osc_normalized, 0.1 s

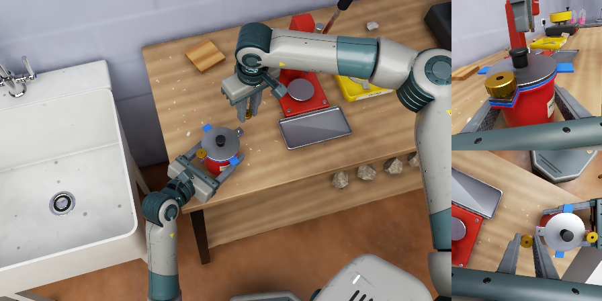R 615 57 156, 0 0 -100, -46 89 0, 25. L 577 115 43, 69 -67 -26, -70 -72 0, 89. Base. Camera 75 168 1055, 44 -5 -90, -9 -100 1

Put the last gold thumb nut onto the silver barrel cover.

[-0.034, 0.035, -0.020, -0.006, 0.000, 0.164, 0.99, 0.000, 0.000, 0.000, 0.000, 0.000, 0.000, -0.23, 0.000, 0.000, 0.000]
